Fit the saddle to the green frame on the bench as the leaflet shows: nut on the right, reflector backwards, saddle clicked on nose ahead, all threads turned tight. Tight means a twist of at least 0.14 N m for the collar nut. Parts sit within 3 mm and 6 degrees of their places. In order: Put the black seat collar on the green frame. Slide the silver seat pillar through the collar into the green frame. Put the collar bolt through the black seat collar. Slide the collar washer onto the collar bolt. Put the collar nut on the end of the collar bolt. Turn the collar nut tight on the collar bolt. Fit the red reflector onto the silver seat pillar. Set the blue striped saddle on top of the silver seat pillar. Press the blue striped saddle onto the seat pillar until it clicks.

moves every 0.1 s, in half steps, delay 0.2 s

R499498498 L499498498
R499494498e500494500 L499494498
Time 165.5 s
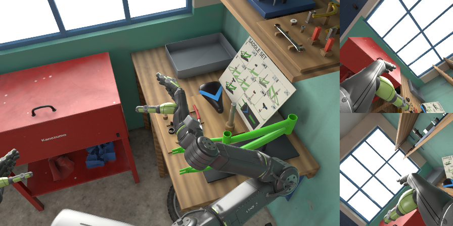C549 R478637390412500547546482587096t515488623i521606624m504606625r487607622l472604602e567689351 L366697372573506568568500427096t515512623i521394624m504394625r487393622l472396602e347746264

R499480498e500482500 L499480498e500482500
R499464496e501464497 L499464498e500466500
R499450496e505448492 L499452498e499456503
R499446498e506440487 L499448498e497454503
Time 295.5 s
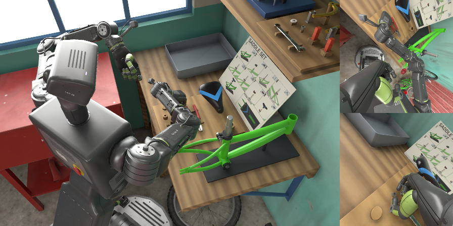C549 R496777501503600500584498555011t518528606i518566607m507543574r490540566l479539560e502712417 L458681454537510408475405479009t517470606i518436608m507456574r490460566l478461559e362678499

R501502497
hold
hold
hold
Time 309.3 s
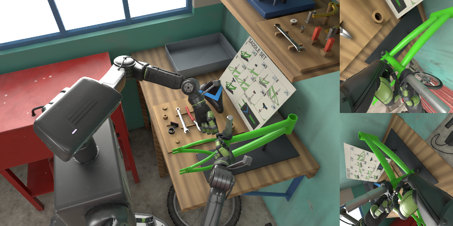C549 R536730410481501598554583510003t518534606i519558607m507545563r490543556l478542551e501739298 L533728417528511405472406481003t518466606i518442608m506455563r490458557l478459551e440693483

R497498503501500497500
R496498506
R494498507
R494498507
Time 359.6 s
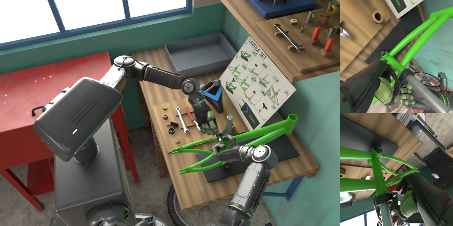C549 R536729411466511593446579471007t517531606i518563608m506544574r490541566l479539558e522714311 L533728417528511405472406481002t517466607i518442608m506456568r490458560l479460555e440693483

R497502497528500406500
R499500496528498406500
R497500499526500413500
R497498499516500447500
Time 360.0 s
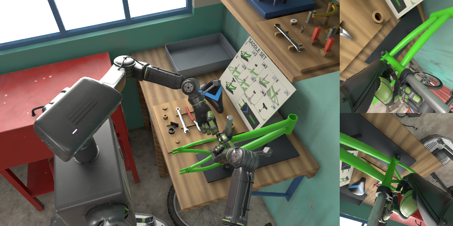C549 R536729411473514595502599486006t517532606i518563608m506544574r490541566l479539559e522716301 L533728417528511405472406481002t517466607i518442608m506456568r490458560l479460555e440693483

R499498496506500483500
R501498497
hold
hold
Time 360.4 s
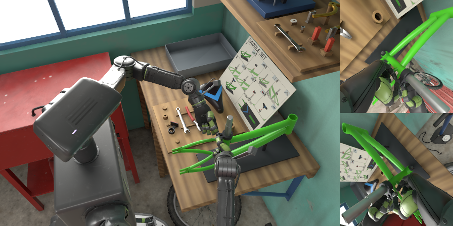C549 R536729411478513597542591498006t517532606i518563608m506544574r490541566l479539559e519720294 L533728417528511405472406481002t517466607i518442608m506456568r490458560l479460555e440693483

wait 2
R497496499t500505500i500495500
R496496501
Ri501495500
R497498499499500503500t500498499i500499499
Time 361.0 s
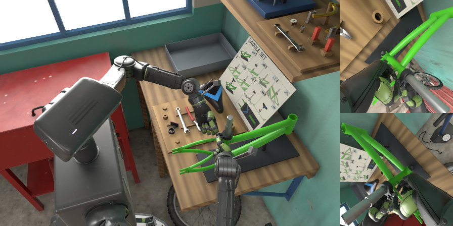C549 R536729411478513597542591498005t517532606i518562608m506544574r490541566l479539559e519720294 L533728417528511405472406481002t517466607i518442608m506456568r490458560l479460555e440693483

R497498499495500515500t502508495i502490494m500500499r500500498l500500499
R497498499491500527500t503518488i504482487m500500497r500500497l500500497
R499498498492500533500t504525484i506477483l501500497
R499498496490500536500t504525483m500500497r500500497
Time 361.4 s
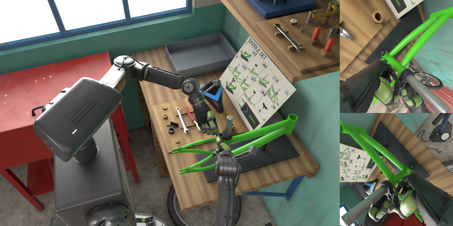C549 R536729412477513596535594495001t517534606i518559607m506543573r490541565l479539559e520719296 L533728417528511405472406481002t517466607i518442608m506456568r490458560l479460555e440693483

R499496496490500536500i506476482m500500497r499500497l501501498
R499498498490500534500t505526482m500500497l500500498
R499498498490500534500t504522485i505479485m500500497r500500497l500500498
R497498499488500535500t503518488i504482488m500500497l500500498
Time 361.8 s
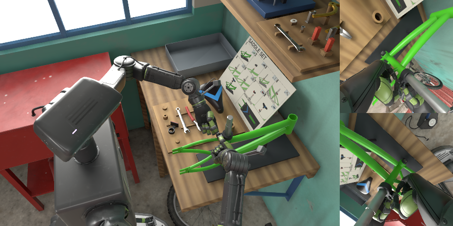C549 R536729411474513596509599489001t517535606i518558608m506544569r490540562l479540555e521717300 L533728417528511405472406481002t517466607i518442608m506456568r490458560l479460555e440693483

R497498499489500537500t503519488m500500497r500501497l500501498e509486522
R497498499490500536500t504521486i505480485m500500497l500501498
R499498496490500536500t504523484i505478483m500500497r500501497l500501498
R499498496490500534500t505525481i506476480m500501498r500501498
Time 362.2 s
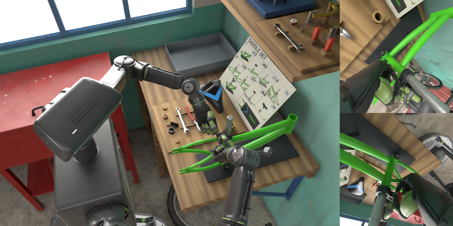C549 R536729411471513595482596481001t517535606i518558608m506544565r490541559l479540553e523715305 L533728417528511405472406481002t518466607i518442608m506456568r490458560l479460555e440693483

R499498498490500534500l500501499
R499498498490500534500m500501499r499501499
R499498498490500536500r499501499
R499498498492500533500
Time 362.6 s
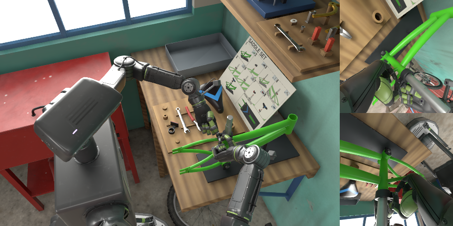C549 R536729411468512594460588475001t517535606i518559608m506544563r490542556l478541551e523714309 L533728417528511405472406481002t518466607i518442608m506456568r490458560l479460555e440693483

R499498496493500520500
hold
hold
hold
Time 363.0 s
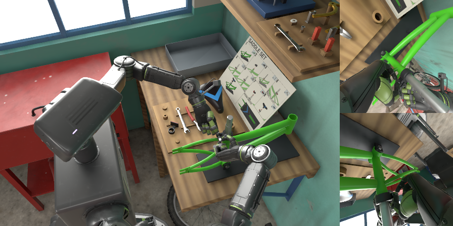C549 R536728411466511593442576470001t517535606i518559608m506545562r489543556l478542551e523713314 L533728417528511405472406481002t518466607i518442608m506456568r490458560l479460555e440693483

R499498496501500502500
hold
hold
Rt503514492i503486492
Rt500499500i500499500
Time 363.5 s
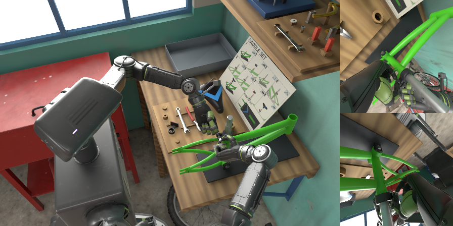C549 R536728411465510593442576470001t517535606i518559608m506545562r489543556l478542551e523713314 L533728417528511405472406481002t518466607i518442608m506456568r490458560l479460555e440693483

Rt500498500i500502500
Rt500496500i500505500
Rt500496500
Rt500498500
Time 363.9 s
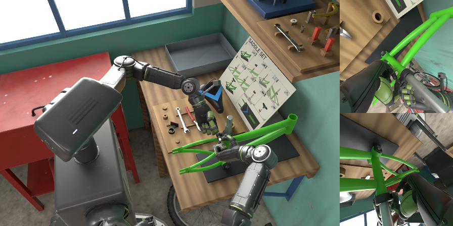C549 R536728411465510593441575470003t517534606i518560609m506545562r489543556l478542551e523713314 L533728417528511405472406481002t517466607i518442608m506456568r490458560l479460555e440693483

Rm500499505r500500503l501498502
Rt501500500i500500499m500499506r500499504l501497503
Rt501500500m500501507r500498507l501498506
Rm500500506r500499504
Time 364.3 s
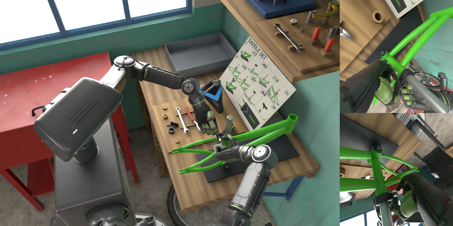C549 R536728411465510593441575470007t517531606i518563608m506544566r490542558l478540553e523713314 L533728417528511405472406481002t517466607i518442608m506456568r490458560l479460555e440693483

Rm500500505r500500504l500500503
Rm500499504r500500502l500500502
Rr500500502
Ri500499500r500500502l501500502
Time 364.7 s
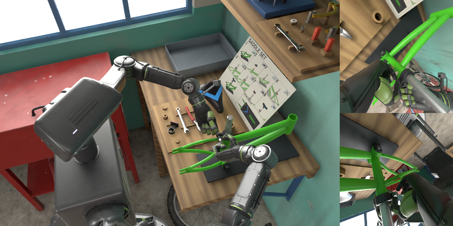C549 R536728411465510593441575470007t517531606i518563608m506544573r490541564l478539558e523713314 L533728417528511405472406481002t517466607i518442608m506456568r490458560l479460555e440693483

hold
R499500498506500476500r500499501
R499502498518500435500r500499501
R497502497528500407500
R498500494531500398500
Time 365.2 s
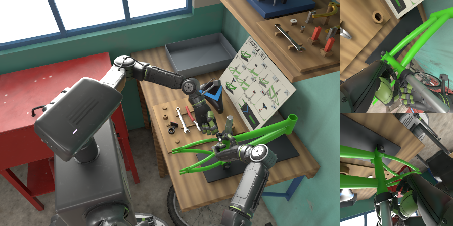C549 R536729411467512594452583473007t517531606i518563608m506544574r490541566l479539559e523713312 L533728417528511405472406481002t517466607i518442608m506456568r490458560l479460555e440693483

R499502496529500399500
R499500498527500399500e483522446
R497498499523500420500
R497496497511500463500
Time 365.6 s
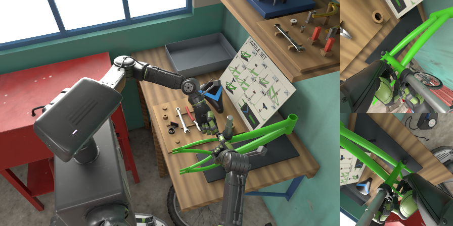C549 R537730411477514596534594495007t518531606i518562608m506544574r490540566l479539559e520719296 L533728417528511405472406481002t517466607i518442608m506456568r490458560l479460555e440693483

R499498498503500492500
hold
R499500498
hold
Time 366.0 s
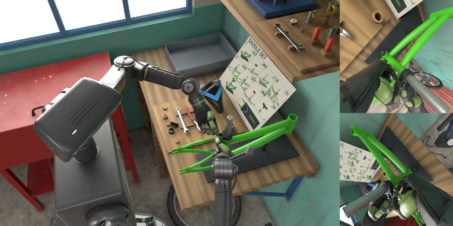C549 R536729411479512597549587500007t518531606i518562608m506544574r490540566l479539559e518721293 L533728417528511405472406481002t517466607i518442608m506456568r490458560l479460555e440693483

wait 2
R497498497t500505500i500495500
R495498498
Ri500495500
R497498499t500498500i500499500
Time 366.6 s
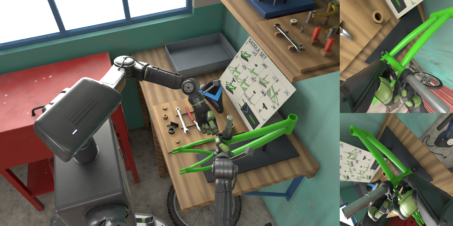C549 R536730411479512597549587500004t518533606i518560608m506544574r490540566l479539559e518721293 L533728417528511405472406481002t517466607i518442608m506456568r490458560l479460555e440693483

R497498499498500511500t501508495i502490494m500500499r500500498l500500499
R497498499494500524500t502519488i504482487m500500497r500500497l500500497
R499496496491500527500t504525482i506477482
R499496496491500527500m500500497r500500497
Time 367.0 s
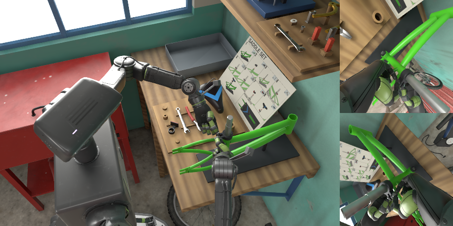C549 R536730411478512597544590499001t518534606i518558607m506544573r490540565l479539559e519720294 L533728417528511405472406481002t517466607i518442608m506456568r490458560l479460555e440693483

R499498496492500529500t504527481i505476482m500500497r500500497l501501498
R499498496492500529500i506476482m500500497l501501498
R499500496490500530500i506476481m500500497r500500497l501501498
R499500496491500527500i506475480m500500497l500500498
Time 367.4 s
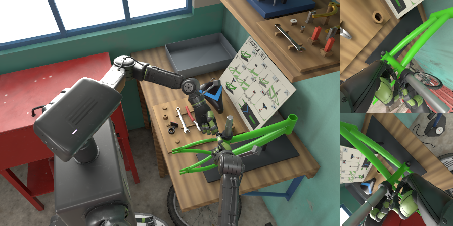C549 R536729411476513596524597493001t517535607i519558608m506544569r490540561l479540556e521718297 L533728417528511405472406481002t518466607i518442608m506456568r490458560l479460555e440693483

R497500497496500517500t506526480m500500497r500501497l500500498
hold
Rm500500497r500501498l500501498
hold
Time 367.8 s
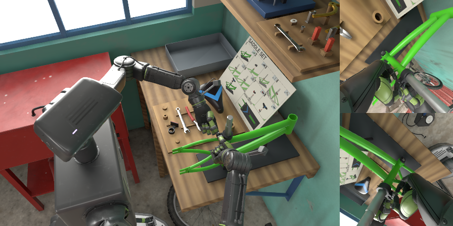C549 R536729411474513596509599489001t515535607i518558609m506544566r490540559l479540553e521717299 L533728417528511405472406481002t517466607i518442608m506456568r490458560l479460555e440693483

hold
R499500498496500512500m500501499r500501499l500501499e505490509
R499498498492500523500
R499500498494500517500
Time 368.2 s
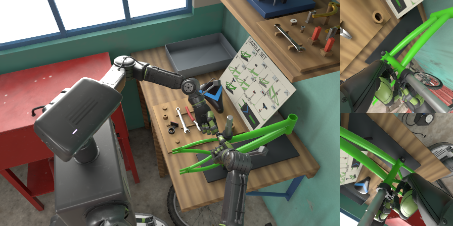C549 R535729411474513596508599489001t516535607i518558608m506544563r490541557l478541552e521717299 L533728417528511405472406481002t517466607i518442608m506456568r490458560l479460555e440693483

R499500498t507527479r500501499
hold
hold
hold
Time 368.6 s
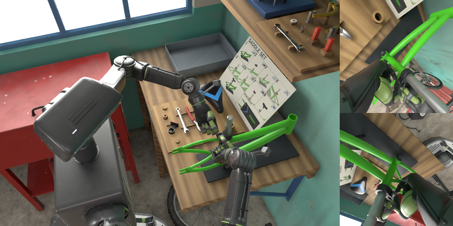C549 R535729411472513595498599485002t516534608i518558608m506545562r490542556l478542551e522716301 L533728417528511405472406481002t517466607i518442608m506456568r490458560l479460555e440693483

Rt504515491i503486492
Rt500501500i500499500
Rt500498500i500502500
Rt500496500i499505500
Rt500495500
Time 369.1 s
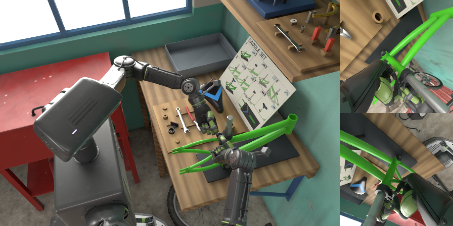C549 R536729411472513595498599485003t515533608i518558608m506545562r490542556l478542551e522716301 L533728417528511405472406481002t517466607i518442608m506456568r490458560l479460555e440693483

hold
Rt501499500m500499504r500498502l500499501
Rt502501499m500499506r500498506l501498505
Rt502502499m500500506r500499505l500499504
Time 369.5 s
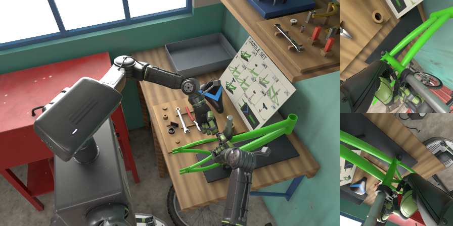C549 R536729411472513595498599485010t515529608i518563608m506545563r490542556l478542551e522716301 L533728417528511405472406481002t517466607i518442608m506456568r490458560l479460555e440693483

Rm500500506r500499503l501498504
Ri500500499m500500506r500500502l501498503
Rm500499504r500500502l501499503
Rm500500502r500500502
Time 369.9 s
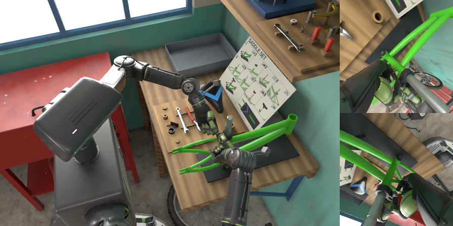C549 R536729411472513595498599485007t517531607i518563608m506544571r490540561l479539556e522716301 L533728417528511405472406481002t517466607i518442608m506456568r490458560l479460555e440693483

Rm500500501r500500502
Rr500500502l500500502
R499500498505500485500r500500502
R501500497511500457500r500500502
R499500496517500440500
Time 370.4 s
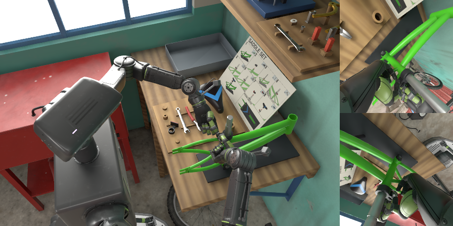C549 R536729411473513595502599487007t517531607i518563608m507543574r490540565l479539559e522716300 L533728417528511405472406481002t517466607i518442608m506456568r490458560l479460555e440693483

R499500496521500432500
R497498499516500447500
R497496499510500475500
hold
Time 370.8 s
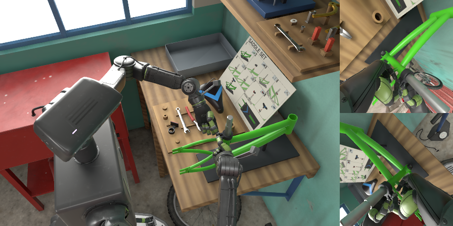C549 R536730411478513597545589498007t517531607i518563608m507543574r490540566l479539560e519720294 L533728417528511405472406481002t517466607i518442608m506456568r490458560l479460555e440693483

R499498498500500500500
hold
R499498496
hold
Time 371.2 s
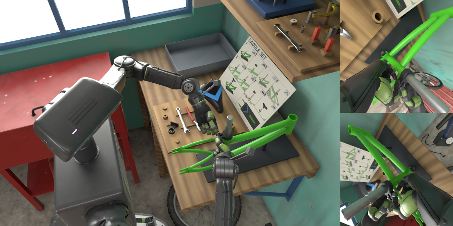C549 R536730411478512597547588499007t517531607i518563608m507543574r490540566l479539560e518721293 L533728417528511405472406481002t517466607i518442608m506456568r490458560l479460555e440693483

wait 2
R497498499t500505499i500495500
R496498500
hold
R497498499499500503500t500498500i500498500
R499498498497500514500t501507496i502491495m500500499r500500499l500501499
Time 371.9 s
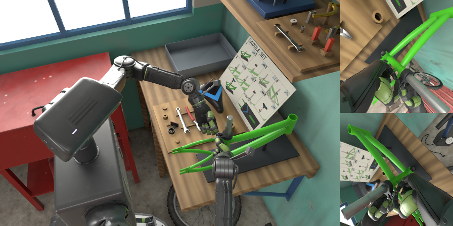C549 R536730411478512597547588499002t517534606i518559608m507543574r490540566l479539560e518721294 L533728417528511405472406481002t517466607i518442608m506456568r490458560l479460555e440693483

R499496498493500526500t502518489i504482488m500500497r500500497l501500497
R499496498491500531500t504525483i506478483e514482514
R499496498491500531500m500500497r500500497l501500497
R499498496490500534500t505526481i506476482m500500497r500500497l501500497
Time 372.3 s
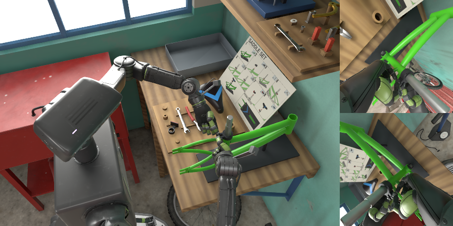C549 R536729411477513596532595495001t517534606i519558607m507543571r491540564l479539557e520718296 L533728417528511405472406481002t517466607i518442608m506456568r490458560l479460555e440693483

R499498496489500532500m500500497
R499498498505500485500t505526481m500500497r499500497l500500498 L499498498
R500500500509500473500t505526480m500500497r499500497l500500498
R502498499
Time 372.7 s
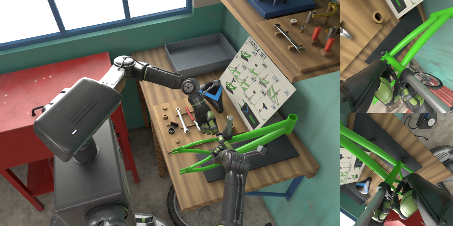C549 R535729411475513596521597492001t517535607i518558608m507543568r491540560l480539555e521717297 L533728417528511405472406481002t517466607i518442608m506456568r490458560l479460555e440693483

Ri506476481m500500497r500501498l500501498
R502498499
hold
Rm500501499r500501499l500501499
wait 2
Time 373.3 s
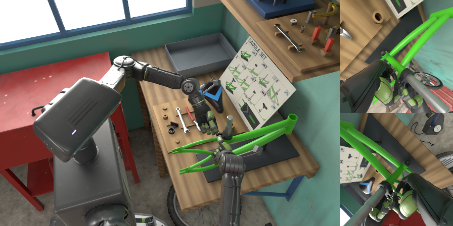C549 R535729411476513596526596493001t518535607i518558608m507544563r490541557l478541551e521718296 L533728417528511405472406481002t518466607i518442608m506456568r490458560l479460555e440693483

Rm500501499r500501499l500501499
R502498499498500505500
R504498499496502517500
R504498499493502526500
R504498500492500529500
R504498499492500524500
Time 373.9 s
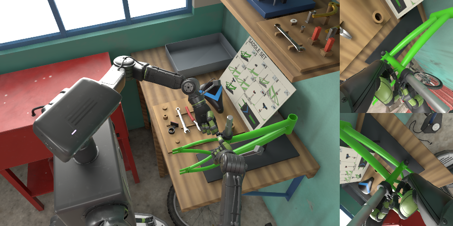C549 R536729411475513596518598491002t517535607i518558608m507545563r490542556l478542551e521717298 L533728417528511405472406481002t518466607i518442608m506456568r490458560l479460555e440693483

hold
hold
hold
hold
